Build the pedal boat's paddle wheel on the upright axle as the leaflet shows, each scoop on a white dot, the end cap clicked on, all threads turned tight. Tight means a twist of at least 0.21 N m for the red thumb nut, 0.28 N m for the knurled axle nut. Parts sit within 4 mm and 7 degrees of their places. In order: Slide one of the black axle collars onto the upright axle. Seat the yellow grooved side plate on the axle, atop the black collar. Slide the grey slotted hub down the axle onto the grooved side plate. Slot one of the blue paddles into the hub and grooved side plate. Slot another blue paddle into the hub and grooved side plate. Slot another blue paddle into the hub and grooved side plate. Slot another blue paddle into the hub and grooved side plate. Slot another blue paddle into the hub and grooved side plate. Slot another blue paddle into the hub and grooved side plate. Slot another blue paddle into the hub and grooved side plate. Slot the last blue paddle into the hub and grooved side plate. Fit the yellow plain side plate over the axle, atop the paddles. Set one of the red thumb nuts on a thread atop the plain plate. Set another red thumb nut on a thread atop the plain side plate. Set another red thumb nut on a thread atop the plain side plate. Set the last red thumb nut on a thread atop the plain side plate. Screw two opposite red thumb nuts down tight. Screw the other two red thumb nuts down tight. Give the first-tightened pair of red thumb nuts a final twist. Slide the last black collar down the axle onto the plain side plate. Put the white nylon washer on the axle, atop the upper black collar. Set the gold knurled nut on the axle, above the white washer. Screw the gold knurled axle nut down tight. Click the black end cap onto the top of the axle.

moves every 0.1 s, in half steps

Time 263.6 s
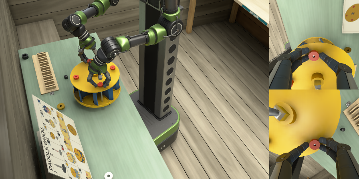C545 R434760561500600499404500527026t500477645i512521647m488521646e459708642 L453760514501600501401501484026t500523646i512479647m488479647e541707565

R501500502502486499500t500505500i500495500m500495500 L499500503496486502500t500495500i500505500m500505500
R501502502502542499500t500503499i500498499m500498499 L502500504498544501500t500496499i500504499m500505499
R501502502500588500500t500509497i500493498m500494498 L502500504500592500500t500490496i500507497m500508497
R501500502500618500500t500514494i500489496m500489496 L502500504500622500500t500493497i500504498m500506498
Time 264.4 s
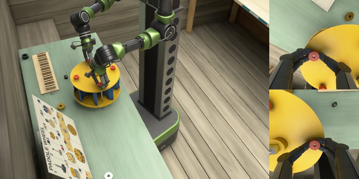C545 R434761561500600502468498595019t500481645i512516646m488518646e465707654 L452761515500600499433501574019t500519645i512484645m488482646e532708559

R503498501496616502500 L503498501503620501500t500485494i500508497m500511496
R503498501496586502500 L503498501503588501500t500484494m500512496
R503498501496550502500 L503496501502552499500
Lt500485494
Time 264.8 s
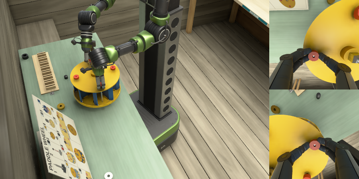C545 R434761561501600500513500599019t500481645i512516646m488518646e466706660 L452761515499600500475500597018t500519644i512485645m488482646e524707553

Rt500514495i500491497m500488496 Lt500486495i500507498m500511496
Rt500510496i500494498m500491497 Lt500489496i500504498m500509497
Lt500488495i500506498m500510496
Lt500486494i500507497m500511496
Lt500485494i500508497m500512496
R503498501500492500500t500507498i500496499m500494498 L502498499500490500500t500491497i500505499m500507498
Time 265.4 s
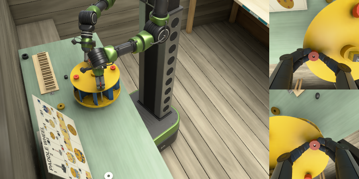C545 R434761561500600500515500599019t500481645i512517646m488518646e466706660 L452761515500600500476500597018t500519644i512484645m488482646e524707552

R503496501500472500500t500501500i500499500m500499500 L502496499500470500500t500499500i500501500m500501500
R503496501500442500500t500499500i500501500m500501500 L502496499500438500500t500501500i500499500m500499500
R504496503500406500500t500498500i500502500m500503500 L503496501500402500500t500502500i500497500m500498500
R503496501500378500500t500497500i500503500m500504500 L503496501500374500500t500503500i500496500m500496500
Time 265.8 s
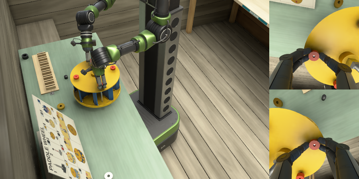C545 R434760561500600501488499599023t500478645i512519646m488519646e466706658 L452760515501600500450500586022t500521645i512483646m488480647e527707555

R503496501498362501500t500497500i500504500m500504500 L503496501500360500500t500503500i500495500m500496500
R500498500497356499500m500503500 L501498502500354500500t500503500i500496500
R500500500499358498500i500503500m500502500 L500498500499354503500i500498500
R500500500499366498500t500504500i500496500m500496500 L500500500497364504500t500496500i500503501m500505500
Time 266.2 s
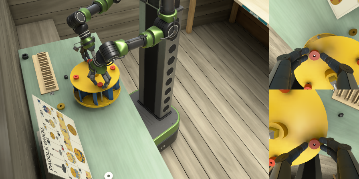C545 R435760562499600500427499569030t500476645i512522646m488523646e462707648 L453760515502600501405502533030t500524645i512479646m488476647e537707563

R503498501501386497500 L500498500497384504500i500503501
R503498501501420497500t500504500 L498498501497420504500i500504501m500505500
R501500502502474499500t500504500i500496500m500496500 L499500503499476503500t500499500i500501500m500501500
R501502502502530499500t500503499i500498499m500498499 L502500504498532501500t500495498i500504498m500504498
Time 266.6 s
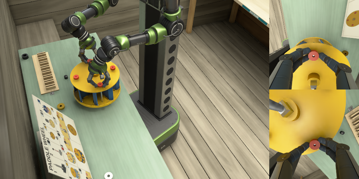C545 R435760561500600500401500515023t500479645i512519646m488520646e458707640 L452760514500600501404501472023t500521645i512482647m488480647e542707565

R501500502500580500500t500508497i500494498m500494498 L502502504498582501500t500489496i500508497m500509497
R501500502500614500500t500513494i500490496m500490496 L502500504500616500500t500485494i500511496m500512496
R501500502500632500500t500513495m500489496 L501500502501636502500
R501500502500642500500t500514494i500490496m500488496 L501498502501646502500t500485494i500510496m500512496
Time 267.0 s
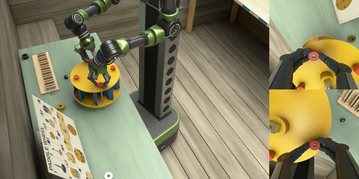C545 R434761561500600501422499563018t500482644i512517646m488518646e462707648 L453761515501600500403501526019t500519644i512484646m488482646e537707563

R501498502500644500500 L501498502501648502500
R501498502498640501500i500489497 L501498502501644502500
R501498502496620502500t500514495 L501498502503624501500i500509497
R501496502496588502500t500510497i500493498m500492498 L503498501502590499500t500489497i500507498m500508498
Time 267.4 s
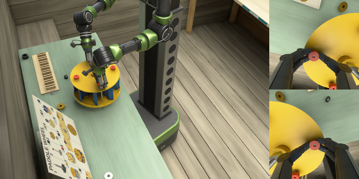C545 R434761561501600502490499599018t500482644i512516646m488517646e466706657 L452761515500600499452501588019t500519644i512485645m488482646e527707555

R503496501496532502500t500503499i500498499m500498499 L503496501502532499500t500497499i500502499m500502499
R503496501498476501500t500499500i500501500m500501500 L503496501502474499500t500501500i500499500m500499500
R504496503498422501500t500498500i500503500m500502500 L502496499500418500500t500502500i500498500m500498500
R504496503500386500500t500497500i500503500m500503500 L502496499500382500500t500503500i500497500m500497500
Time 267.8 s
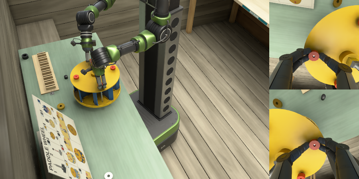C545 R434760561500600501491499600022t500479645i512518646m488519646e466706658 L452761515500600500453500588022t500521645i512483646m488480646e527707555

R503496501498364501500t500497500i500503500m500503500 L503496501500362500500t500503500i500496500m500497500
R502498499497358499500 L501498502500354500500i500497500
R502498499497356499500 L501498502500354500500
R500500500499362498500t500502501i500497501m500497501 L500500500498360501500t500498501i500502501m500504500
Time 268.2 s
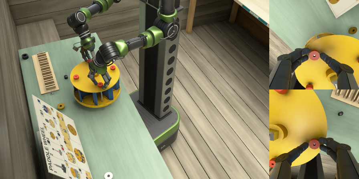C545 R435760562499600500423499564027t500476645i512521646m488522646e463707649 L453760515502600501404502527028t500524645i512480646m488478646e537707563

R501498502501382497500t500503501 L498498501497380504500t500497501i500503501
R501498502501410497500i500496500m500496500 L498498501497408504500t500497501
R501500502502464499500t500505500i500499500m500496500 L498498501497464504500t500495500i500503500m500504500
R503502501502518499500t500503499i500496499m500497499 L501500502499520503500t500497499m500501499
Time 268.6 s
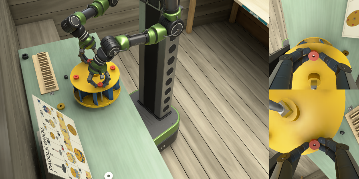C545 R434760561500600499401500514022t500479646i512519647m488518647e458707640 L452760514501600501404501471023t500521646i512482647m488481647e542707565

R503502501503572501500t500507497i500493497m500494498 L502502504498574501500t500492497i500507498m500507498
R501500502500610500500t500509496i500490497m500492497 L502500504500612500500t500486494i500511496m500511496
R501500502500630500500 L502500504500634500500t500485493i500512495m500512496
R501500502498640501500t500511496i500490497m500491497 L499498503501644502500t500484494i500512496m500512496
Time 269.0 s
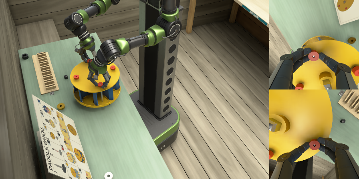C545 R434761561500600501420499560019t500481645i512517646m488517646e462707647 L453761515502600500403501522019t500519645i512484646m488482646e538707563

R501498502498644501500t500513495i500489496m500489496 L501498502502648504500
R501498502498644501500t500514495i500488496 L501498502502646504500m500512496
R503498501496626502500 L503498501503628501500i500511496
R502498499496600502500 L503498501502602499500
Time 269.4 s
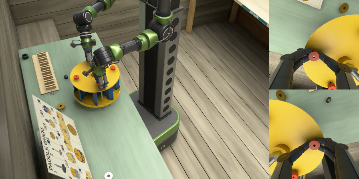C545 R434761561501600502487498599018t500481644i512516646m488516646e466706657 L452761515500600499450500586019t500520645i512485646m488483646e528707556

R502498499496562502500i500489496 L503498501502566499500
R502498499496532502500 Lt500486495i500509497m500510497
R503498501498512501500 Lt500489497i500507498m500508498
R503498501
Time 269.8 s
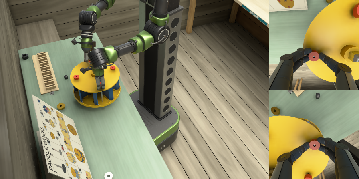C545 R434761561500600500515500599018t500481644i512517646m488516646e466706660 L452761515500600500476500597019t500520645i512485646m488483646e524707552

hold
Rt500511496i500491497m500492497
R503498501500490500500t500506498i500495498m500496498 L503498501500490500500t500494498i500504499m500505499
R503498501500468500500t500501500i500499500m500499500 L501496502500466500500t500499500i500501500m500501500
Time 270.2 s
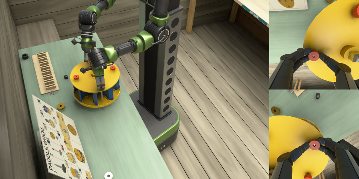C545 R434761561500600500512500599019t500481645i512517646m488517646e466706660 L453761515500600500474500596020t500520645i512484647m488482647e524707552

R503496501500436500500t500499500i500501500m500501500 L502496499500434500500t500501500i500499500m500499500
R504496503500402500500t500498500i500502500m500502500 L502496499500398500500t500503500i500497500m500497500
R503496501500376500500t500497500i500503500m500504500 L503498501500374500500t500504500i500496500m500497500
R503496501498362501500t500495500i500506500m500507500 L501498502498358501500t500505500i500492500m500495500
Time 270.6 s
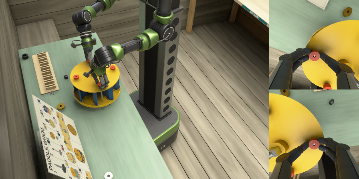C545 R435760562500600501459499591025t500477645i512520647m488520646e466706656 L453760514501600500426501567027t500524646i512481647m488479647e530708557

R502498499497356499500t500495500 L501498502498354501500t500505500
R500498500499358498500t500497500 L498498501498354501500t500502500
R500500500499368498500t500504501i500495500m500496501 L498498501499366503500t500495500i500505500m500505500
R500498500501388497500t500509501i500495500m500496501 L498498501497386504500t500495500i500505500
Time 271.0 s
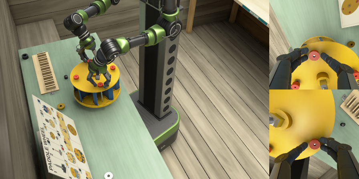C545 R434760561499600499406500535029t500476646i512522647m488522647e461707645 L453761514502600501400502492029t500525646i512478647m488478647e539707564

R501500502501424497500t500504500i500495500m500495500 L498498501497424504500t500495500i500505500
R501500502502480499500t500505500i500495500m500495500 L501500502497480504500t500495500i500504500m500505500
R502502504502536499500t500506498i500495499m500495499 L501500502499538503500t500495500m500501500
R501500502500586500500t500511496i500491497m500492497 L502500504498588501500t500497499i500503499m500504499
